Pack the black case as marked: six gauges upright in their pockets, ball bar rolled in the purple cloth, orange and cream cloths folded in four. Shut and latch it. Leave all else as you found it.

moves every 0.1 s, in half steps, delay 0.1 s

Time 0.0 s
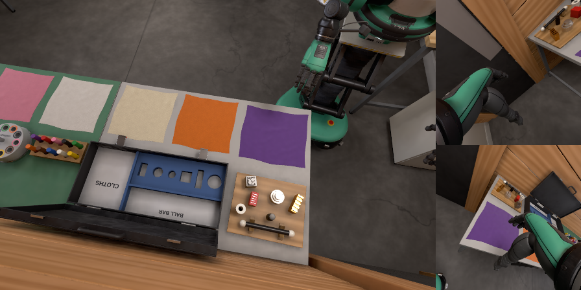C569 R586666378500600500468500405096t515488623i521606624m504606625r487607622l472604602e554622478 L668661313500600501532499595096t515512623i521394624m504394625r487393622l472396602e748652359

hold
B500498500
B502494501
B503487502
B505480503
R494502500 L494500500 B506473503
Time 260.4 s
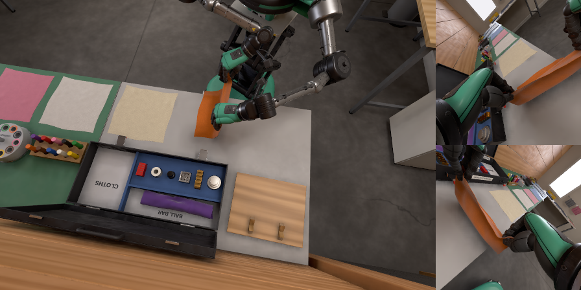C569 R513689394486599496405486472000t515543624i521553626m503550625r488547621l472549609e475631451 L505686345486599503596515477000t513457624i522450626m504451626r487453622l472451609e603657381

R516518498502498496500e508522496 L516518498498502496500
R514518498500498496500 L516518498500502494500
R514518498500498496500 L514516498
R514516498500500496500 L512514498498500496500
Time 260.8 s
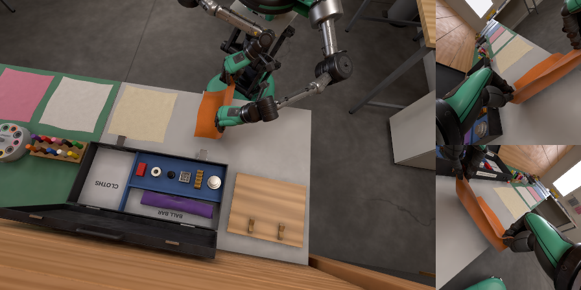C569 R516693393489599497405489471000t515543624i521553626m503550625r488547621l472549609e477635450 L508690345489599503596512476000t513457624i522450626m504451626r487453622l472451609e604658382

R512514498502500496500 L512514498498502496500
R508508500 L508508498
hold
hold
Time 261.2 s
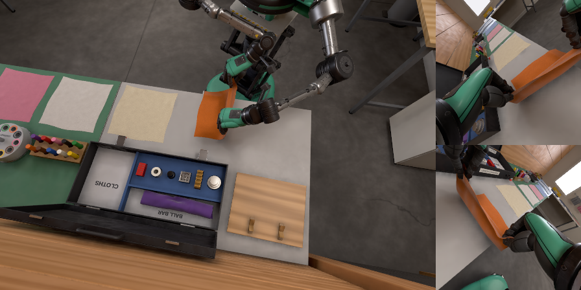C569 R517695393491600498405490471000t515543624i521553626m503550625r488547621l472549609e478636450 L510692345490600502596510475000t513457624i522450626m504450626r487453622l472451609e605658382

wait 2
R494502500500498494500 L492502502498500494500
R488506500502496488500 L484506504498502488500
R484510502504496484500 L476508505496502484500
R482510502504496482500 L474512505496502484500
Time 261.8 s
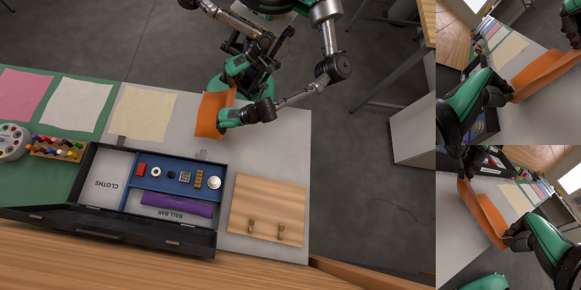C569 R516696393496600498405495469000t515543624i521553626m503550625r488547621l472549609e474637451 L509693345496600501597505475000t513457624i522450626m504450626r487453622l472451609e601657381

R480512502504498484500 L474512505494502484500e462488491
R478514502504498484500 L472514505494502484500
R476516503506498486500 L470516507494502484500
R472516505506500486500 L468520507496500486500
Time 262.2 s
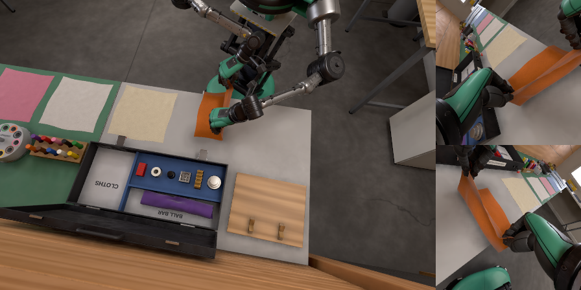C569 R513698393507600502406507468000t515544624i521553626m503550625r488547621l472549609e467639455 L503696346507600498596493473000t513457624i522450626m504450626r487453622l472451609e592656380

R470518505504500486500 L464520505496500488500
R470518503504500488500 L464522505496500488500
R470520505504500490500 L466524505496500488500
R472520505504500490500 L468526505496500490500
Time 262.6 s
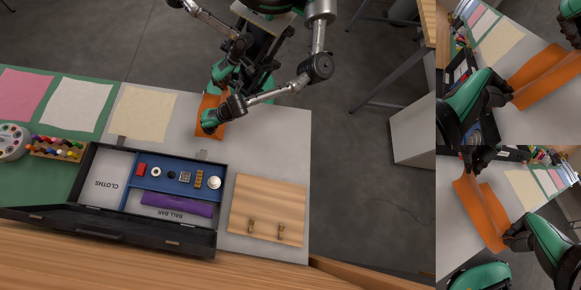C569 R507702394516599505407517468000t515544624i521553626m503550625r488547621l472549609e461642459 L497700347516599496595483473000t513457624i522450626m504450627r487453622l472451609e583655380

R474522505504500490500 L470526505496500492500
R476522503504500490500 L472526505496500492500
R478524504502500492500 L474528503496500492500
R480524504502500492500 L476528503496500492500
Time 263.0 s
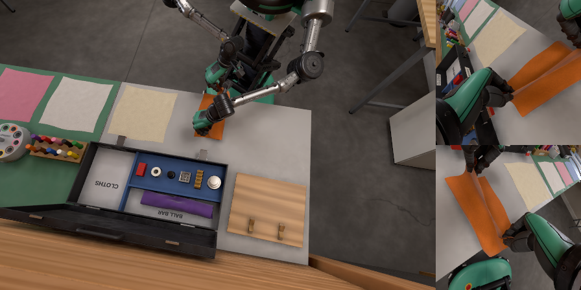C569 R502706395523597508408524468000t515544624i521553626m503550625r488547621l472549609e457645463 L491706348522597494594477474000t513457624i522450626m504450627r487453622l472451609e574656382

R482522504502500494500 L478528504496500494500
R482522504502500494500e488504510 L482526504498500494500
R486520504502500496500 L484524502498500496500
R488518504502500496500 L486520502498500496500
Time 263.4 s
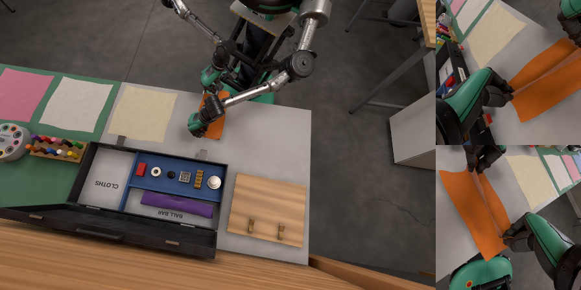C569 R498711396527596509409528469000t515544624i521553626m503550625r488547621l472549609e455646465 L487712349527596493592472474000t513457624i522450626m504450627r487453622l472451609e568657384

R494510502 L492512502
hold
hold
hold
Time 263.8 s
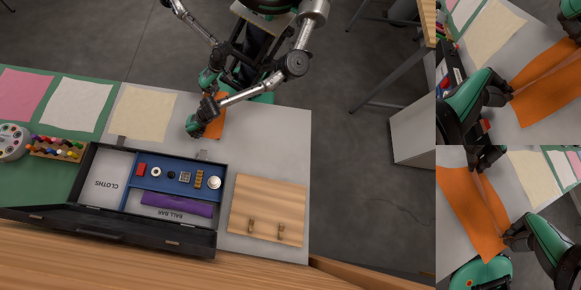C569 R497713396528595509410530469000t515544624i521553626m503550625r488547621l472549609e454647466 L486714349528596492592471475000t513457624i522450626m504450627r487453622l472451609e567657384

R500498502496500510500t503523489i498484493m501495497r500502500l500501500 L498498498504500510500t505476488i497515493m501509495r500499500l500499500
R500498502492500520500t501508496i499495497m501504499r499509501l498508501 L498498498506500520500t503491495i498503498m500499497r499491501l499492501
R500498504491500528500t501490500i501508499m500513500r499516501l499515501 L500498498507500526500t502509500i499489500m501489499r500486501l499485501
R500498504491502528500t501483501i502515500m500514501r500518501l501516500 L500500500507502528500t501516501i499487500m501489499r500484500l500483500
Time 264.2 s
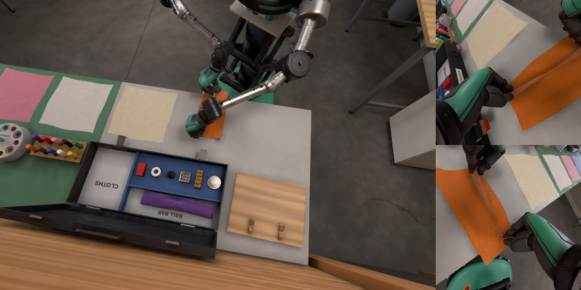C569 R497713396520598506408521468000t514544623i520555626m504553624r487552622l471554610e456646464 L485714349520598494594479474000t514456623i523448626m503448626r487447622l471446610e571659384

R496498504491502528500t501482501i501513499m500512501r501511499l501511499 L498500500507502530500t501519502i498485499m501485500l501490499
R494500502491500526500t500490501i500506500m500506501r501505499l501506499 L494502502507500526500t500511501i499491500m500491500r500494499l501494499
R494500502494500518500t500497500m500502500 L494500502506500518500t500503500i499497500m500496500
R494500502 L494500504
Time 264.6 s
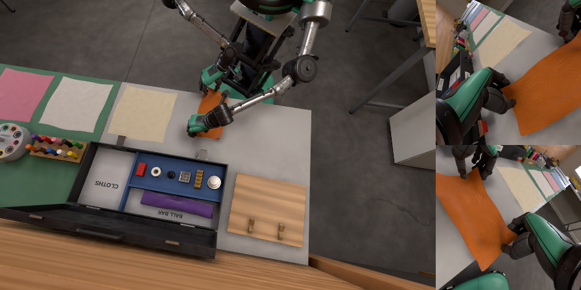C569 R495713397502600501405502468026t515527624i521567625m504567626r488566621l472568609e459645461 L484714349502600499596498473026t515474624i521433625m504433625r487434622l472432609e576663384

R494500502i500499500 L494500502
R494500502 L492500502
R492500502 L490500502e490490498
R486500502 L488498504
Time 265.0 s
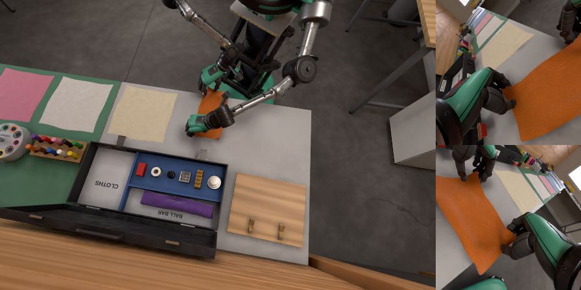C569 R494713397500600500405500468025t515527624i521566626m504567625r488567621l472569609e458645462 L482714350500600500596500473025t515473624i521434625m504434625r487434621l472431609e575663384

R484498504 L486498504
R484498504 L484498504
R484496504 L482496502
R482494504 L482492504
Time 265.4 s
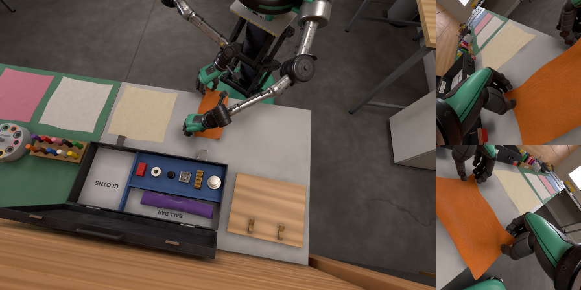C569 R491713397500600500405500468025t515527624i521566626m504567625r488567621l472569609e456644464 L479714350500600500596500473025t515473624i521434625m504434625r487434621l472431609e572662385

R484488504 L484488504
R486480502e490482506 L486482502
R488472502 L490472502
R492464502 L492464504
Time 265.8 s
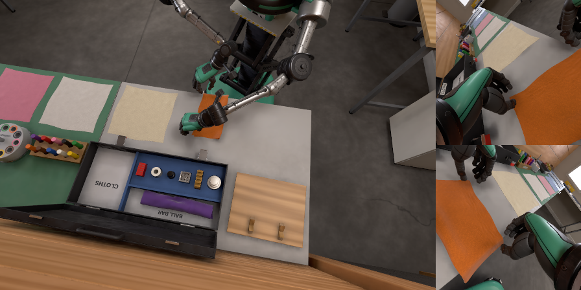C569 R488710398500600500405500468025t515527624i521566626m504567625r488567621l472569609e454641465 L476711351500600500596500473025t515473624i521434625m504434625r487434621l472431609e569660385

R496458502 L496456502
R498456500 L498456502
R500470500 L500470500
hold
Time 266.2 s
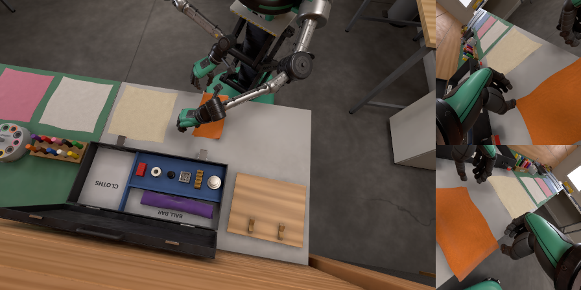C569 R487702398500600499405500468025t515527624i521566626m504567625r488567621l472569609e452638466 L475703351500600500596500473025t515473624i521434625m504434625r487434621l472431609e570658384

L500498500
hold
hold
R506498508498488506500t500497500i500504500m500503500r500504500l500503500 L518490500500500502500t500502500i500498500m500497500r500497500l500497500
R510496514494476512500 L534480499502498504500
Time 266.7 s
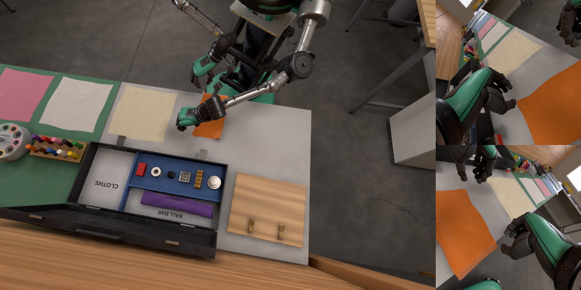C569 R487702398500600500405500468025t515527624i521566626m504567625r488567621l472569609e452638466 L475703351500600500596500473025t515473624i521433625m504433625r487433621l472431609e571658383

R512494518492468514500t500494500i500506500m500506500r500506500l500506500 L544476497502498506500t500505500i500495500m500495500r500495500l500495500
R512494518492468514500t500498500i500502500m500502500r500502500l500503500e486480514 L542476497t500503500i500497500m500498500r500498500l500498500
R510496518492470514500t500493500i500506500m500507500r500506500l500507500e488478512 L542476497502500504500t500505500i500495500m500495500r500495500l500495500
R510496518490470514500t500498500i500502500m500502500r500502500l500502500 L540476497502498506500t500502500i500498500m500498500r500498500l500498500
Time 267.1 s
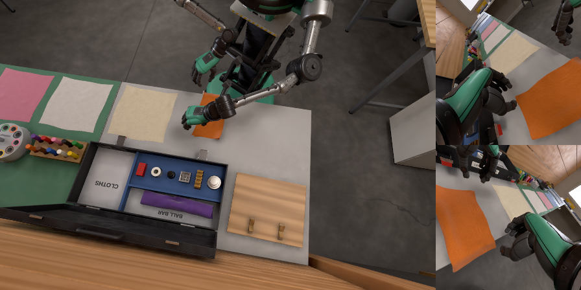C569 R489701401491599493415489449035t515522624i521572626m504572625r488572621l472575609e450634469 L483698350496600501596504474033t515477624i521429625m504429625r487429621l472426609e581659381

R510496518492470514500t500493500i500507500m500507500r500507500l500507500 L542478499502498506500t500506500i500495500m500495500r500494500l500495500
R512498518492468514500t500498500i500502500m500502500r500502500l500502500 L542476497502498506500t500503500i500498500m500498500r500498500l500498500
R514504514490470514500t500493500i500507500m500506500r500507500l501506500 L542476499t500506500i500494500m500494500r500494500l500494500
R516510510486472512500t501498500i500502500m500501500r500502500l501501500 L542480499502498504500t500502500i500498500m500498500r500498500l501498500
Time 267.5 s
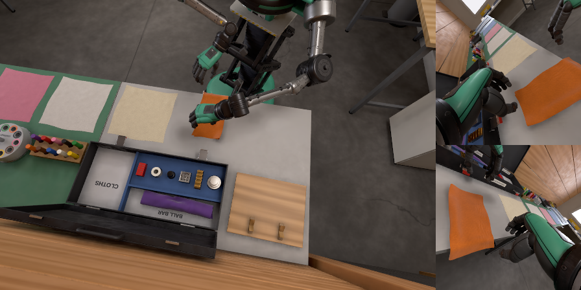C569 R491700404483597484429477433046t514516624i521578626m504578625r488578621l472580610e447632471 L492693350492600502596508475043t515482624i521425625m504424625r487424622l472422609e591659381

R520518506482474512500t501494500i500506500m500506500r500506500l501505500 L544486503502496502500t500505500i500495500m500495500r500495500l501495500
R522522504480474512500t500498500i500501500m500502500r500501500l500501500e506502494 L546492505502494502500t500502500i500498500m500498500r500498500l500499500
R524524505480474512500t500495500i500505500m500505500r500505500l500503500 L546492507500494500500t500505500i500496500m500496500r500496500l500496500
R524522505480474512500t500498500i500502500m500502500r500502500 L546492507500494500500t500502500i500498500m500498500r500498500l500499500
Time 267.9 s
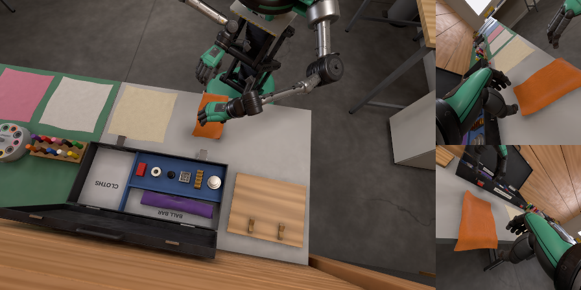C569 R494704405480593469445463425056t515511624i521582626m504583625r488583621l473585610e448632471 L500691350490599502597510478052t515486624i521420625m504420625r487419622l472417609e601659382

R524526507480474512500t500495500i500504500m500504500r500504500 L546494507500494498500t500504500i500496500m500496500r500496500l500496500
R522526504480474512500t500498500i500502500m500502500r500502500l500503500 L546494507502492500500t500502500i500498500m500498500r500498500l500498500
R522524504480474512500t500496500i500504500m500504500r500504500 L546494507502492500500t500504500i500496500m500497500r500496500l500497500
R522524502480474512500t500498500i500502500m500502500r500502500l500503499 L548494507500494500500i500498500r501498500e554482509
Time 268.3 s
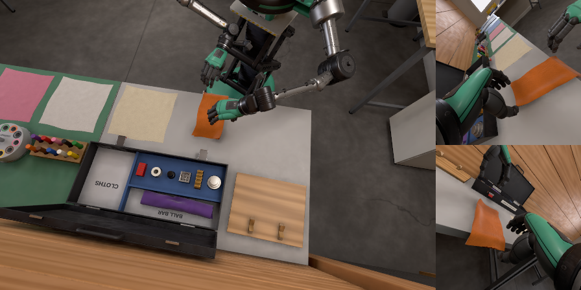C569 R499708405479585453462448423064t515507624i521586626m504586625r488587622l472588609e450636469 L509689351490599502598510483059t515490624i521416626m504416625r487416622l472413609e611658383

R516530500478474510500t500497500i500502500m500502500r500502500l500503499e498538504 L546494507500494500500t500504500i500497500m500497500r501497500
R506536496478474508500e490552520 L546494507500494500500r500498500l500498500
R498542494478474508500r500501500e485556528 L546494509502492500500t500503500i500497500m500497500r500497500l500497499
R496542492478476506500e491550524 L544492509500494498500
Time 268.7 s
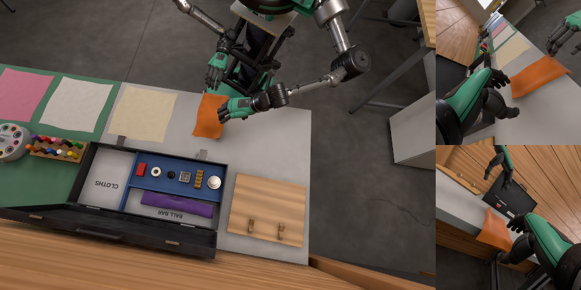C569 R502714404483576437480435427069t515505624i521589626m504589625r487589622l472592608e449645471 L519688353490599501599510487066t514494624i521413626m504413625r488412622l472410609e621653386

R498530496484484504500e496536516 L528496505500496498500i500498500m500498500
Lr500499500
hold
L500500500
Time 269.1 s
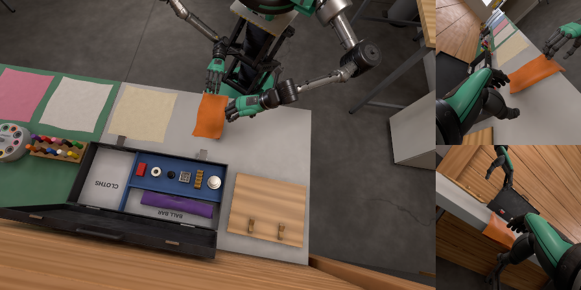C569 R501719403487569429489428432069t515504624i521589626m504589625r487590622l472592608e448649473 L524687353491600501599509490070t514495624i521411626m504411625r488410622l473411609e625652387

hold
hold
hold
R500498500
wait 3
R500502498490500500500t500501500l500499500e500524510
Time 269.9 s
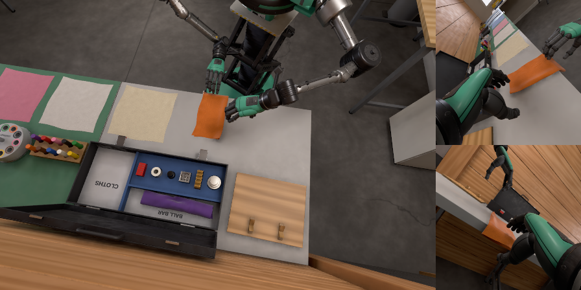C569 R501719403487570429488428431069t515504624i521589626m504589625r487590622l472592608e448649473 L524687353491600501599509490070t514495624i521411626m504411625r488410622l473411609e625652387

R500506496478500502500t500503500i500499500m500498500r500497500l500497501e502548520
R500510496472500503500t500505501i500500499m501499500e505564524
R498510492472500505500t500512500i500496500m501497500r500495500l500495501e510562522
R498512488472500505500t500504500i500497500m500495500r500496500e514560520
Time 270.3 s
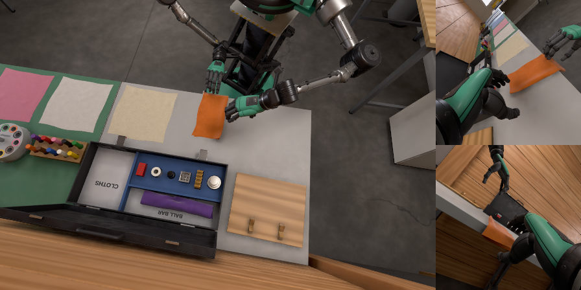C569 R501720401486557419490418444062t515510625i521588625m504587625r488586622l472588609e449659477 L524687353491600501599509490070t514495624i521411626m504411625r488410622l473411609e625652387

R498510484472500503500t500502500i500494500m500495500r500496500l500497500e518554518
R498506480482500502500t500504500i500496500m500498500e514538512
R497502476t501513499i500493500m500497500r500498500l500498500e508520508
R496500478t500500499i500499500m500499500e502512506
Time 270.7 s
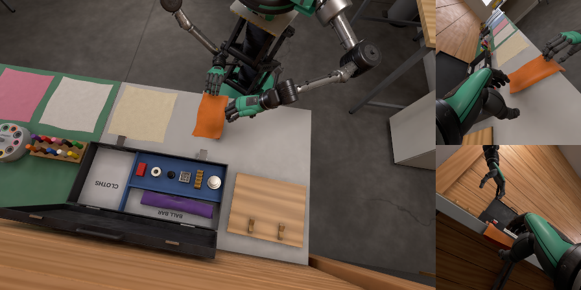C569 R500721397485546412492411455049t515518624i521581625m504583625r488582622l472584609e452668480 L524687353491600501599509490070t514495624i521411626m504411625r488410622l473411609e625652387

R496500482t500495500i500499500m500498500r500499500e500508506
Ri500501500e500508504
hold
hold
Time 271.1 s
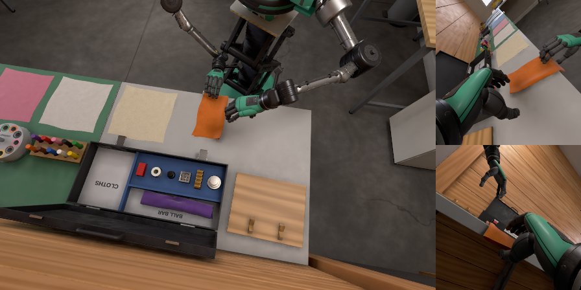C569 R500721394485546412492411455053t515513624i521580625m504581626r488582622l472583610e452669481 L524687353491600501599509490070t514495624i521411626m504411625r488410622l473411609e625652387

Rt500501500r500499500
R500498500
Rt500503500i500497500m500497500r500497500l500499500e498508512
R500498502t500507500m500498500l500497500
R500498506t500502500i500498500m500498500l500499500e496512518
R502496506t500503500i500498500m500498500r500494500l500495500e498506514
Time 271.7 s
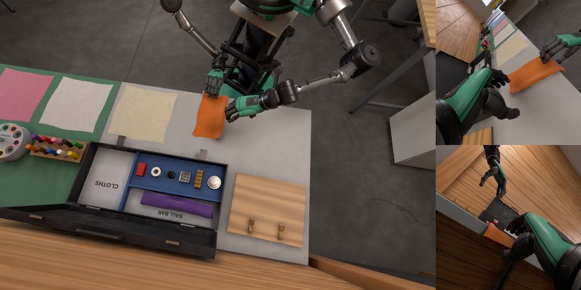C569 R500721395484546412492411455046t515517624i521578625m504579626r488579622l472581610e451670483 L524687353491600501599509490070t514495624i521411626m504411625r488410622l473411609e625652387

R502496506t500510498i500493499m500495499r500493500l500493500
R502494506t500503500i500495500m500495500r500496500l500498500
R502496508t500504500i500497500m500498500r500496500l500495500
R502494508t501511498i500494499m500496499r500496500l500495500
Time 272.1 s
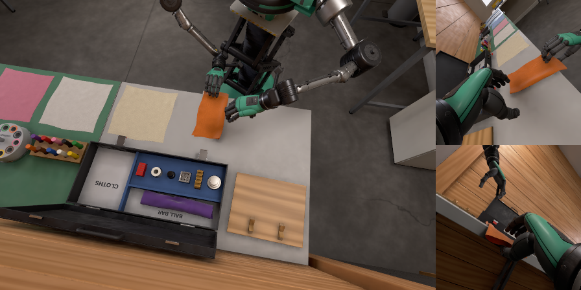C569 R500720396485546413492411455036t515523624i521573625m504574625r488573622l472577610e451670485 L524687353491600501599509490070t514495624i521411626m504411625r488410622l473411609e625652387

R502494508t500502500i500496500m500496500r500496500l500497500
R502496508t500500501i500496500m500496500l500497500
R502496508t499499502i500497501m500496501r500496500l500495500e496506512
R500496508t500502500i500497500m500495500
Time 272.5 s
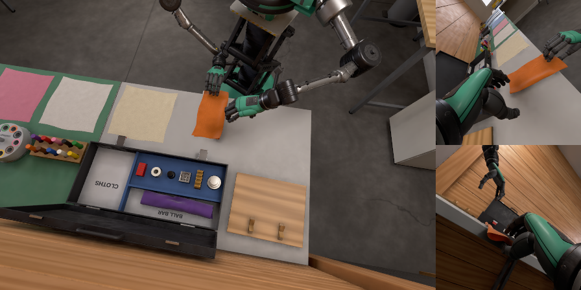C569 R500719397485546412492411455028t515526624i521568625m504570625r488568622l472571610e450670486 L524687353491600501599509490070t514495624i521411626m504411625r488410622l473411609e625652387

R500496506i500499500m500499500r500496500l500495500
Rt501511497i500494499m500497499r500495500l500495500
Rt500503500i500498500m500499500r500498500l500498500
Rt500509498i500495499m500497499r500497500l501498499
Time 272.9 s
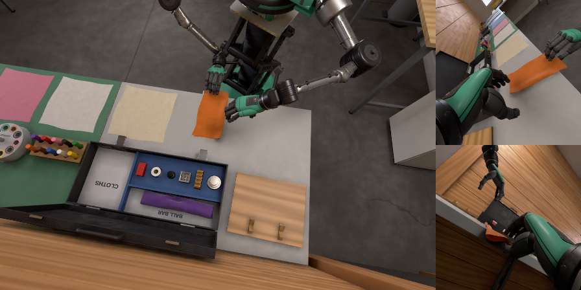C569 R500719398485546413492411455016t516533623i521563625m504566625r488563622l472564610e450671487 L524687353491600501599509490070t514495624i521411626m504411625r488410622l473411609e625652387

Rt499495501i500502500m500499500r500503500l501503500
R500498502
Ri500503501m500501501l500503500
hold
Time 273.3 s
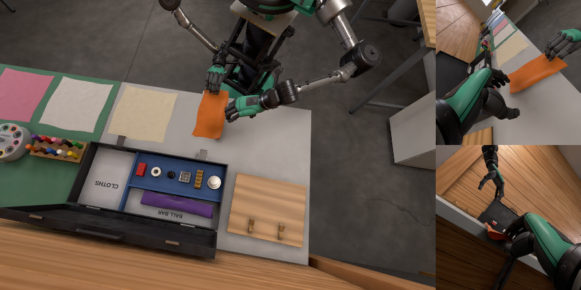C569 R500719398485546412492411455019t515530624i521564625m504565625r488565622l473567610e449671487 L524687353491600501599509490070t514495624i521411626m504411625r488410622l473411609e625652387

R500500500
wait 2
R500498500t500501500i500499500m500499500r500495500l500496500
R500496498498500500500t501507499i500496499m500498499r500494500l500494500
R500494498t500501501i500497500m500497500r500498500l500498500
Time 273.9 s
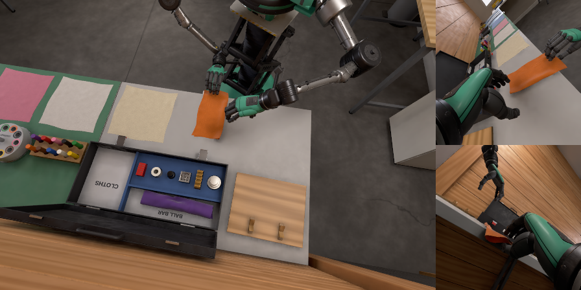C569 R500718398485546412492411455018t515531624i521563625m504564625r488561622l473564609e449671487 L524687353491600501599509490070t514495624i521411626m504411625r488410622l473411609e625652387

R500494498t500503500i500495500m500495500r500496500l500496500
R500494500t500502500
Rt500505500i500495500m500495500r500495500l500495500
R500496502i500495500m500495500r500494500l500495500
